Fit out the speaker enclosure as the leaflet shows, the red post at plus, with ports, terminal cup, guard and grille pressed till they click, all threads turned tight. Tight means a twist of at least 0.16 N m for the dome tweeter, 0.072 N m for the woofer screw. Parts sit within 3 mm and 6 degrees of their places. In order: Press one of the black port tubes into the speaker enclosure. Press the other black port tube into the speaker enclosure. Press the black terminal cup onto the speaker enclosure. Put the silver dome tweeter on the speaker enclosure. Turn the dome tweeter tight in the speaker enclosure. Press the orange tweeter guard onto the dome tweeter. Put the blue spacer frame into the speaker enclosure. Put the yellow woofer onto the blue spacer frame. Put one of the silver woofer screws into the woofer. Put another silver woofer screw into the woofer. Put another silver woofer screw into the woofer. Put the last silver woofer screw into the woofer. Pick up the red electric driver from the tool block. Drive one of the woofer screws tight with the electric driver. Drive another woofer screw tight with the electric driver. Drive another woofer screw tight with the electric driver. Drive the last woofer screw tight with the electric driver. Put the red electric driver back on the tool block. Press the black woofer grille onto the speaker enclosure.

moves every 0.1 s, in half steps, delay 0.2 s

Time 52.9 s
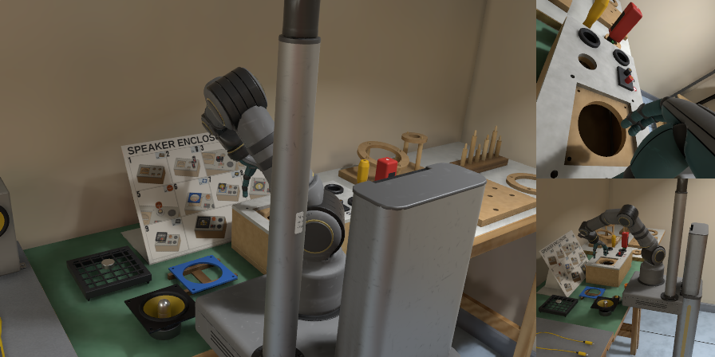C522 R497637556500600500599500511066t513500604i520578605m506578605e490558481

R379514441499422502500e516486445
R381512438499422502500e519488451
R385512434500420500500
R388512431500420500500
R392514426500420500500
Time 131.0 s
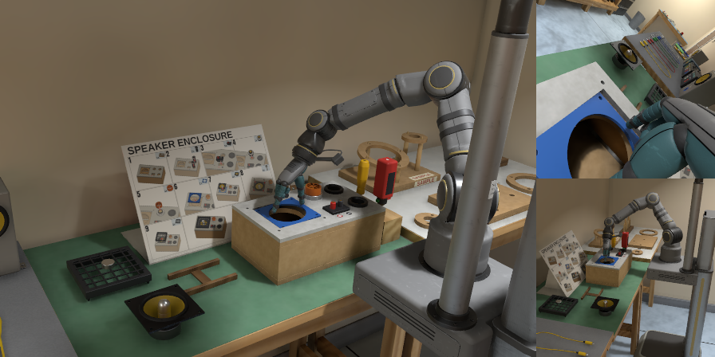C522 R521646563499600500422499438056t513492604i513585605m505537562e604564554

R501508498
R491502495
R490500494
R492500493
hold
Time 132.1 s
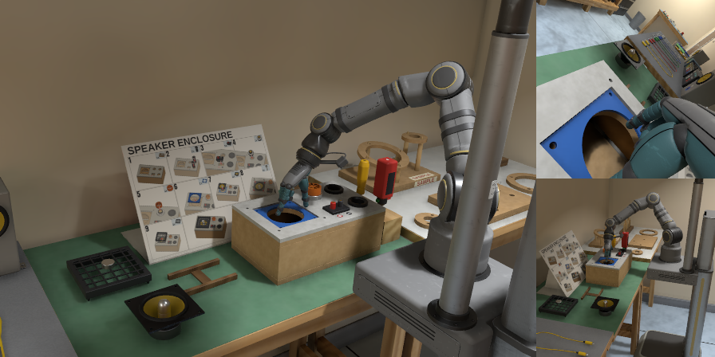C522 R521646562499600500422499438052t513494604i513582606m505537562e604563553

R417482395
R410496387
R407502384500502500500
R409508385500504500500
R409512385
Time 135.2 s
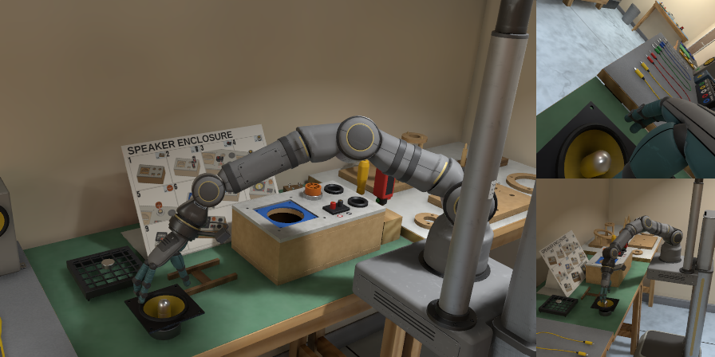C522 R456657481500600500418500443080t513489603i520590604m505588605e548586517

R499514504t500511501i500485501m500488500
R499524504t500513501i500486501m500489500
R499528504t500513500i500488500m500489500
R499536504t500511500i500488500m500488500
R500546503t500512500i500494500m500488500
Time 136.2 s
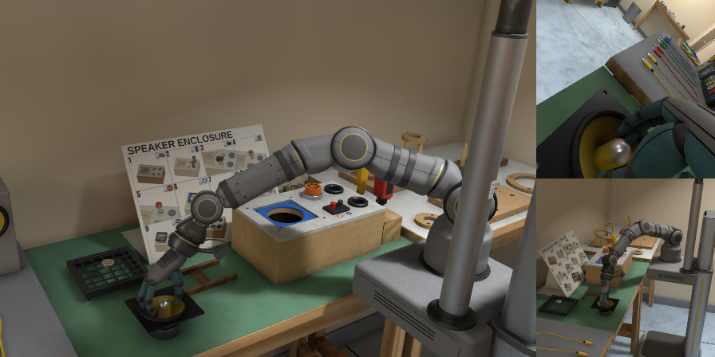C522 R455667482500600500418500443039t513513605i520565605m505564605e546592517

R502498501t502528492i499485497m499486496
Rt502523492i499487497m499488496
Rt502522492i499488497m500488497
Rt502522492i498487497
Rt501520493i498489497m500489497
Rt501516495i499492498m500492497
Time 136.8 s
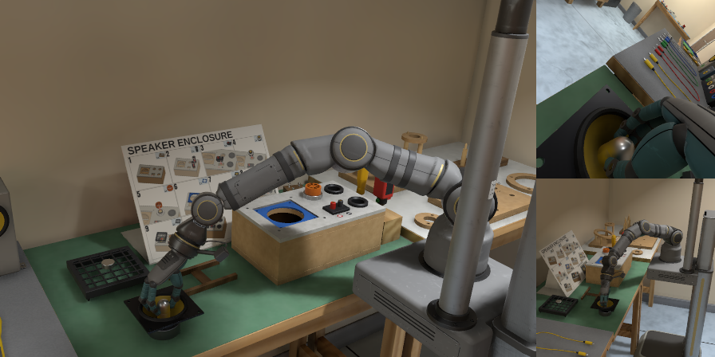C522 R455667482500600500418500443018t514524603i520556604m505555604e546592517

hold
hold
R508470509t501518494
R517444520
R536424547499502502500t501520493i498491497m499491496
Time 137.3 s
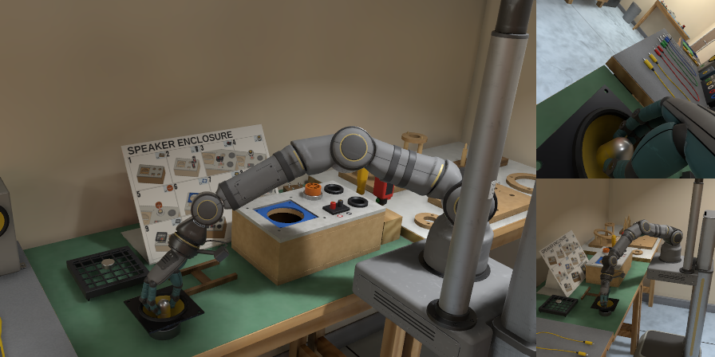C522 R455667482500600500418500443019t514523604i520555605m506555604e546591517

R557422574t502522492i498489497m499489496
R573424593t502524490i498488496m499488495
R579428598t502526489i498485495m499485494
R580430600
R582432601m500485494
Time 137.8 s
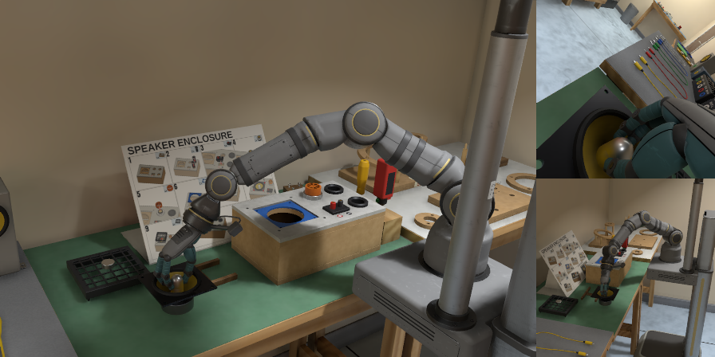C522 R464654493499600500417499444018t514524603i520556605m505555605e557575528

R580434602
R580434602
R582434601
R582432601
R582434601
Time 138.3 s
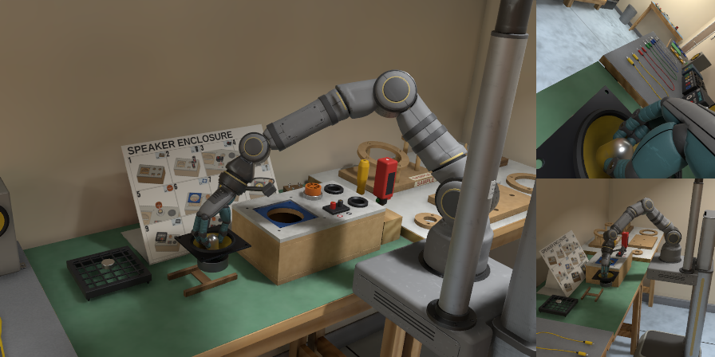C522 R482640516499600500417499444018t513524604i520555605m505554605e575563538

R582438604
R583448605
R585456609
R587470611
R588482612
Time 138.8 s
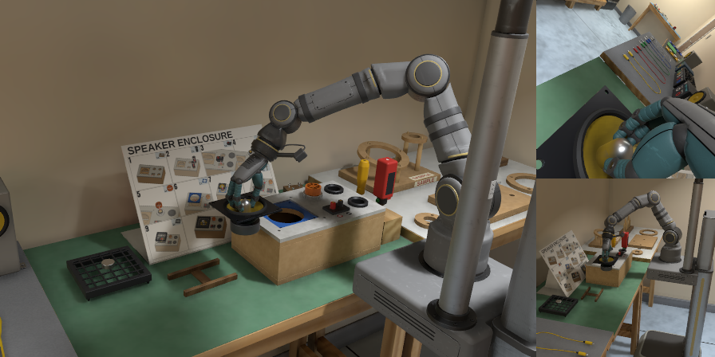C522 R498629536500600500417500444018t513524604i520555605m505554605e591557541

R588498612500502500500
R583514605
R565540581
R540562551
R519574524
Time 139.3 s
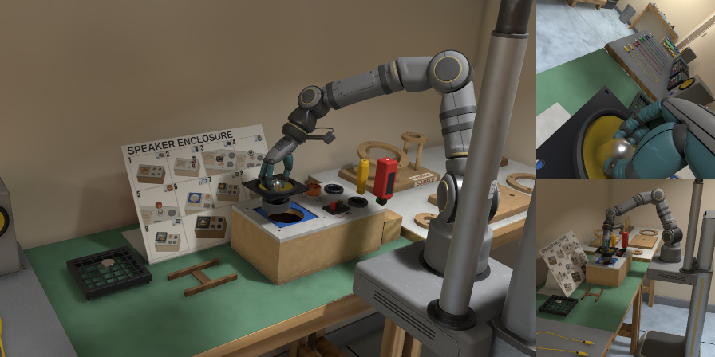C522 R514630556500600500417500444018t513524604i520555605m505554605e602556544

R508570509
R503548503
hold
hold
hold
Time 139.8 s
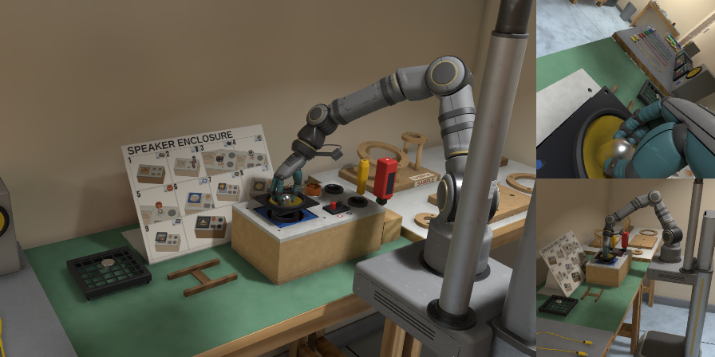C522 R517643561500600500417500444018t513524604i520555605m505554605e602561550

hold
R501506498493500505500
R503514497486500507500
R503520497486500507500
R501518498490500505500
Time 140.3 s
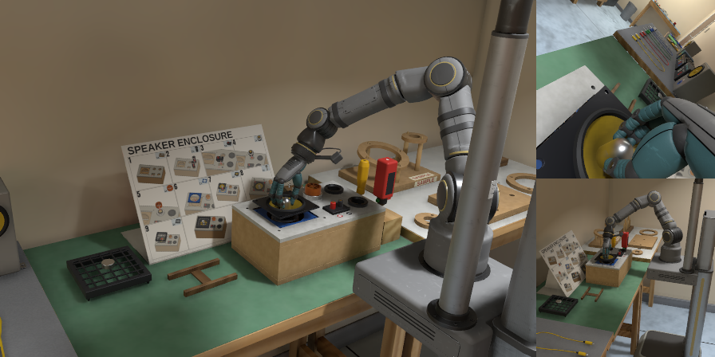C522 R517644560499600499417498444018t513524604i520555605m505554605e602562552

R501514498m500485492
R502510501
R502504504
R502498507
R502496510
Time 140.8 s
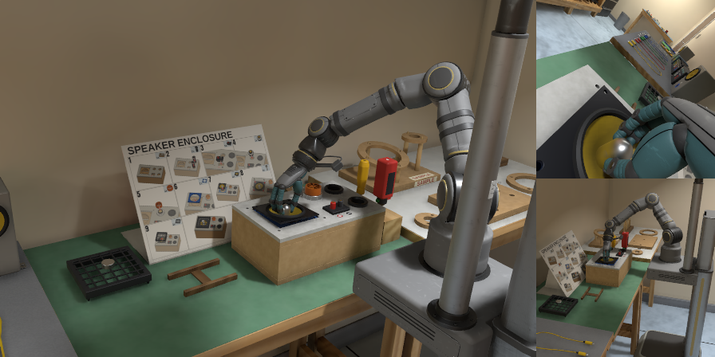C522 R518649560496600493417493445018t513524604i520554605m506554605e603565555

R504496511
R503498508503500500500
R502500504506500500500
R503502503510500498500
R502502501510500498500
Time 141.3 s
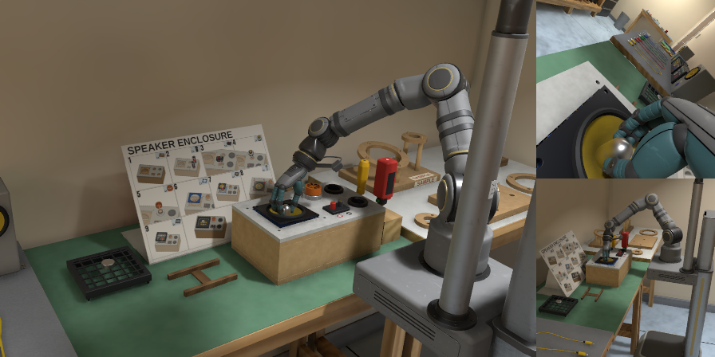C522 R518649561496600494417494445018t514524604i520555605m506554605e603565555

R502502501510500498500
R502502501508500499500
hold
R502498501
hold
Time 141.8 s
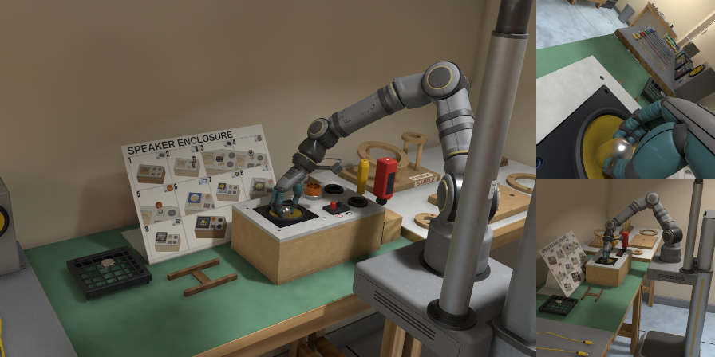C522 R518650561497600500417498444018t514524604i520555605m506554605e602564554

hold
R502500501t501514496i499493498m499492497
R502502501t500501500i500499500m500499500
Rt500499500i500501500m500501500
Rt500499500i500502500m500502500
Rt500498500i500502500m500502500
Rt500498500i500502500m500503500
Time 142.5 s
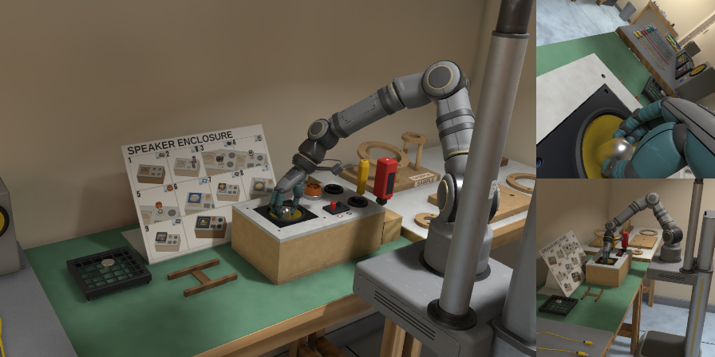C522 R518650561497600501417498444023t514521604i521558605m506557605e602564554

Rt499493500i499507500m500507500
Rt499495500i499505500m500506500
hold
hold
Rm499500500
hold
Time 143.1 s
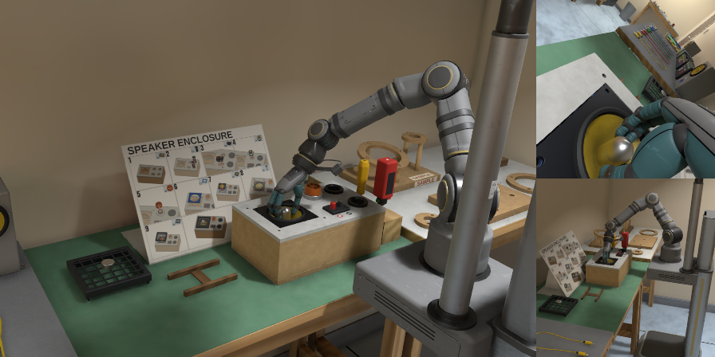C522 R518651561497600501417498444035t513516604i520563605m506564605e602564554

R502482501
R503454503t499500500
R508426521500510497500t499504500i500495500m500495500
R519414546498524496500
R529420579497542495500i500495500m500495500
R538436605497556497500t500503501i500496500m500496500
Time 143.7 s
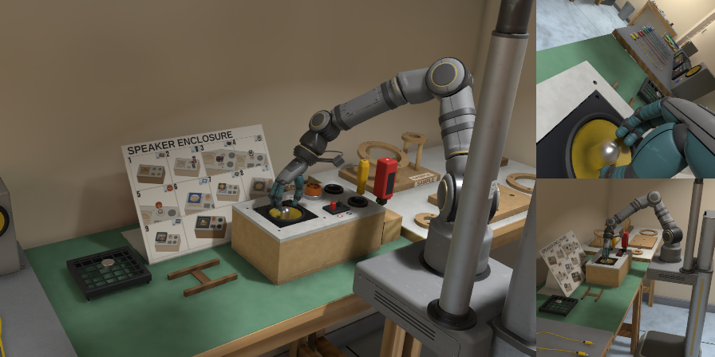C522 R519641564498600501414499448029t513518604i520560605m505560605e604560549

R542458625498566499500t500503501
R541478635500570500500t500499500i500499500m500499500
R536498638500572500500t501507498i500496499m500495499
R529516637500572500500t500502500i500499500m500499500
R522534636501570498500
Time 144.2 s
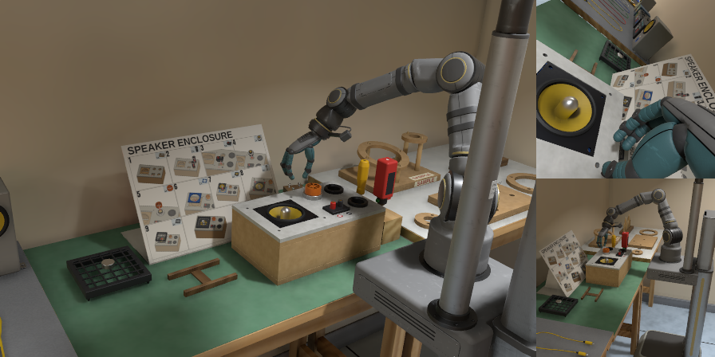C522 R527633588500600500401500490021t513522604i520555605m505556605e607557545

R516548634501568498500i500502500
R510560631501568498500i500501500
R503568627501566498500
R497574625503564500500
R491578622503562500500
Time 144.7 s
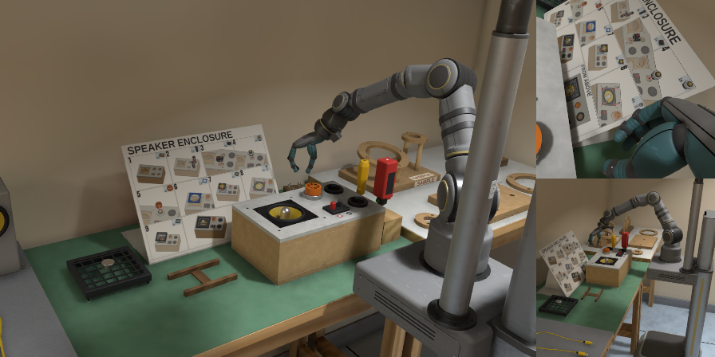C522 R530643617500600499409501542020t513523605i520556605m505555605e601563553

R488582620503560500500
R485582617501560498500
R484576609503556500500
R486564592503548500500
R489546565503534500500
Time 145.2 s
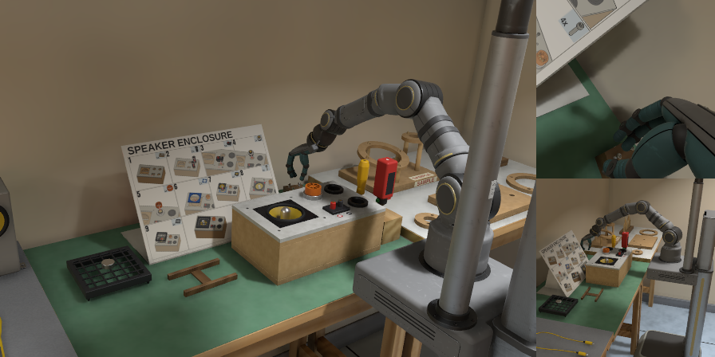C522 R528658639500600499432501573020t513523605i520556605m505555605e586579562

R492528536
hold
hold
hold
hold
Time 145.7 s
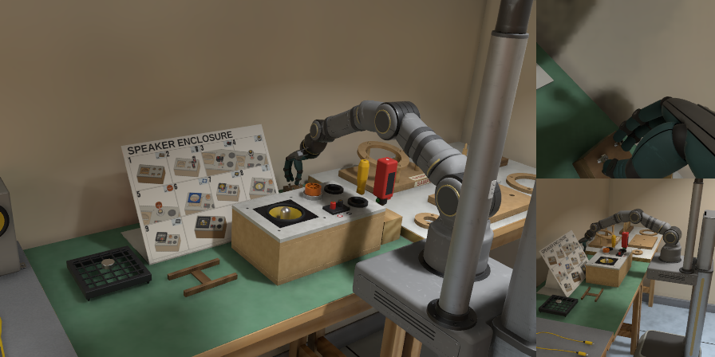C522 R527664648500600500443500582020t513523605i520556605m505555605e580589564

hold
hold
hold
R500500497
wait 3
R502498501
hold
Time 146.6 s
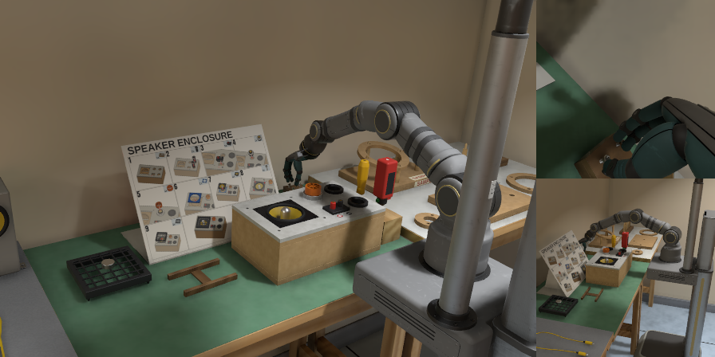C522 R527664647500600500443500582020t513523605i520556605m505555605e580588564

R503506503
R504518501
R506530502
R504534501
R503528503
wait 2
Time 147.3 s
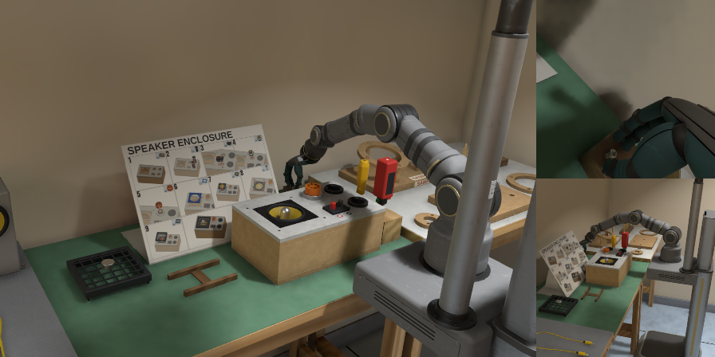C522 R527669648500600500443500582020t513523605i520556605m505555605e580591565

hold
Rt500506500i500495500m500495500
hold
Rt500506500i500495500m500495500
Rt500506500i500495500m500495500
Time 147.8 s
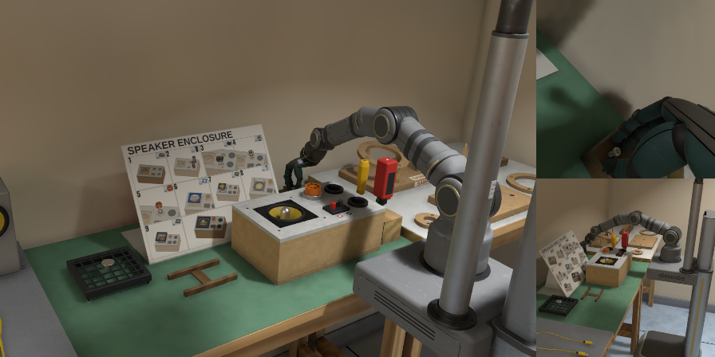C522 R527670648500600500443500582013t513527605i520552605m505552605e580592565

Rt500506500i500495500m500495500
Rt500506500i500495500m500495500
Rt500502500i500496500m500495500
Rt500505498i499498499m500499499
hold
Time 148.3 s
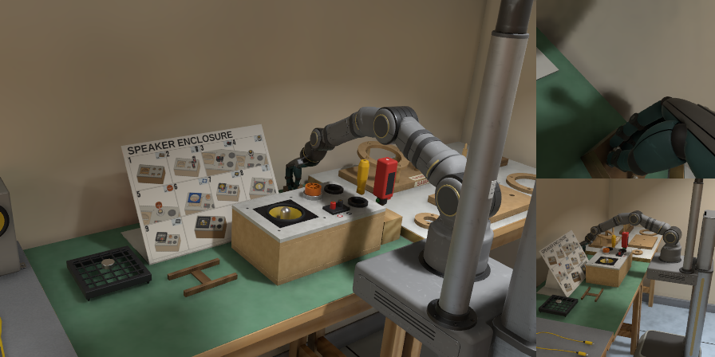C522 R527670648500600500443500582002t513532606i520547606m505546606e580592565

hold
Rm500499499
hold
hold
R500468497
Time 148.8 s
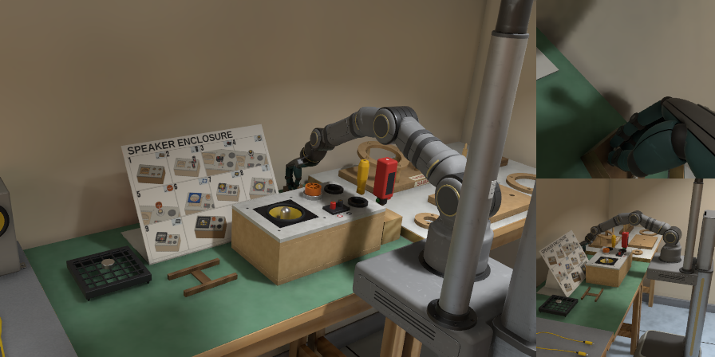C522 R527670648500600500443500582002t513533605i520548605m505547605e580592565

R501436490
R497410460
R494408428
R490416396
R491426377
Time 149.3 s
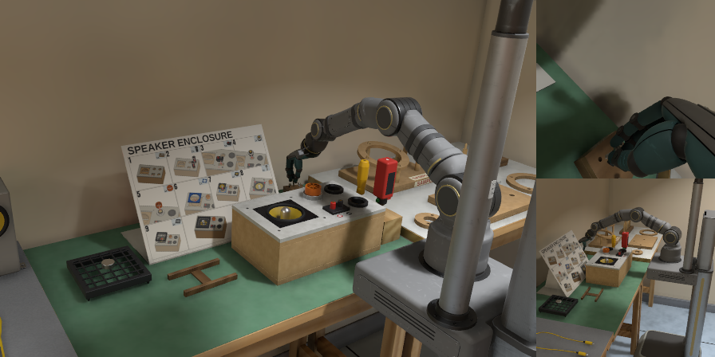C522 R527657641500600500443499582001t513533605i520548606m505547605e581581560

R491434367
R491438365
R491440365
R490440363
R488444362
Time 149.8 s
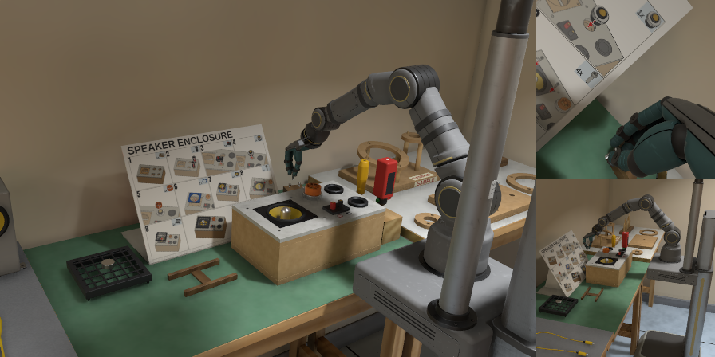C522 R524643614499600501443499582001t513533605i520548606m505547605e582561541

R489450360
R488472359
R490496363
R491524389
R495540421
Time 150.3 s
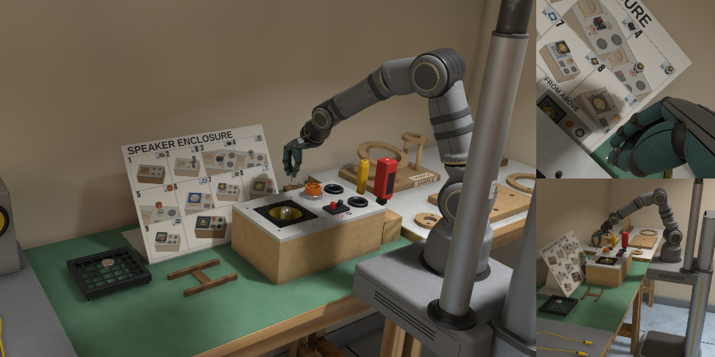C522 R522637586499600500443499582001t513533605i520548606m505547605e588551521

R497536458
R499522480
hold
hold
Rt500503499
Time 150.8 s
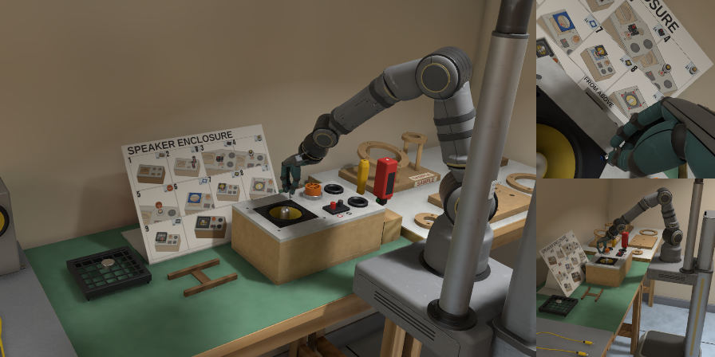C522 R521642578500600500443500582001t513533605i520548606m505547605e587550517

hold
hold
R500500503
hold
R502500504
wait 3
R500502503498500506500
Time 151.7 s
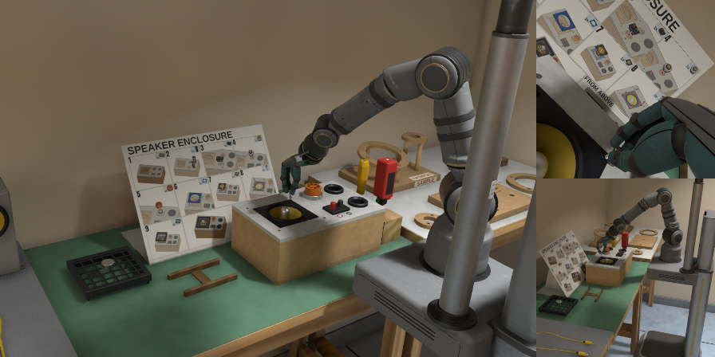C522 R521642578500600500443500582002t513533605i520548605m505547605e587550517

R502502504495500509500
R502506504
R503506503498500506500
R502510501
R502510501
R499506502
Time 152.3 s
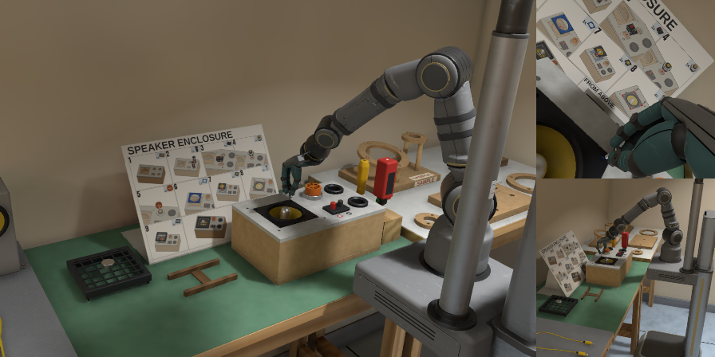C522 R521643579495600498443499582002t513533605i520548605m505547605e588550518

R498504499
hold
R500500500
hold
hold
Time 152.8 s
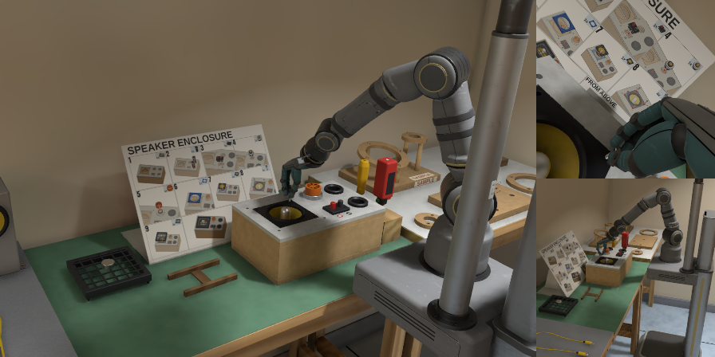C522 R521644578495600498443499582002t513533605i520548605m505547605e587550518

R499504502
R500508500
R500512500
R502512501
R502512501
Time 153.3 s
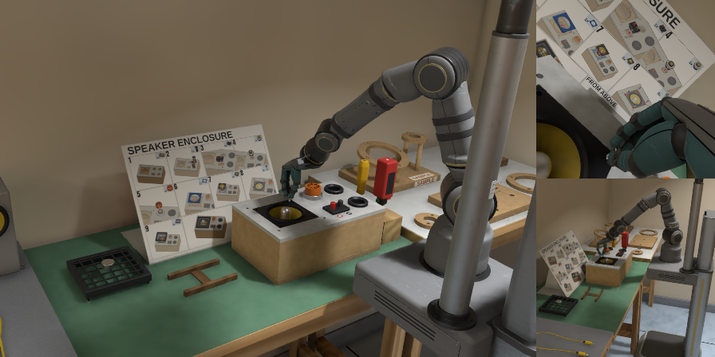C522 R521645578495600498443499582002t513533605i520548605m505547605e586551518

R503510503
R503508503
R503506503
hold
hold
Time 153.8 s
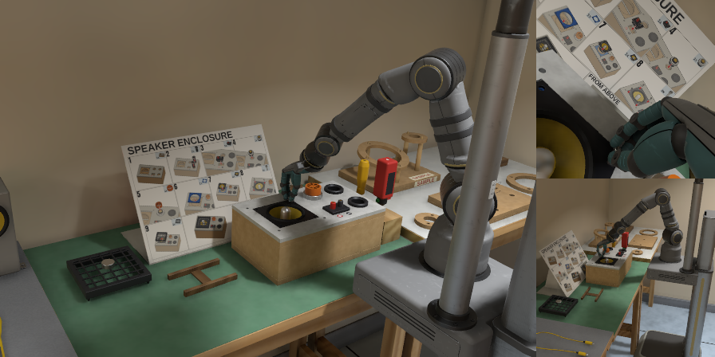C522 R521647578495600498443499582002t513533605i520548605m505547605e585551518

Rt500503499
R500500503t500501500i500499500m500499500
Rt500501500i500501500m500501500
Rt500499500i500502500m500502500
Rt500499500i500503500m500503500
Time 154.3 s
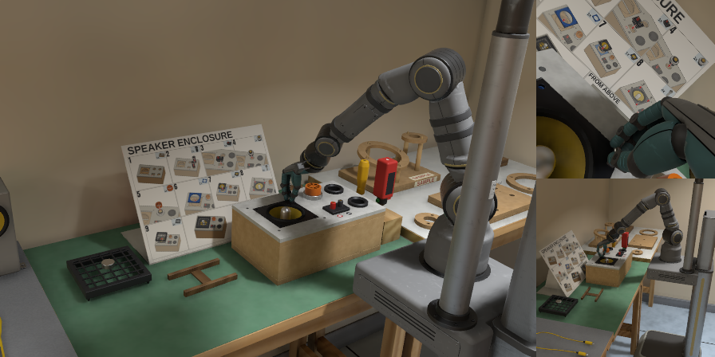C522 R521647578495600498443499582003t513531605i520548605m505546605e585551518

Rt500498499i500503500m500503500
Rt500493499i500506500m500506500
Rt500491499i500506500m500507500
Rt500493500m500507501
Rt500497500i500502500m500505501
